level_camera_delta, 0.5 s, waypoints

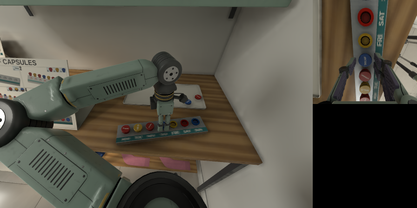R 25 390 288, 0 100 0, 14 0 -99, 47. Base. Head 6 45. Camera 1247, 0 70 71, 100 0 0

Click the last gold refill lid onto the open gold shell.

R519476582500480499500
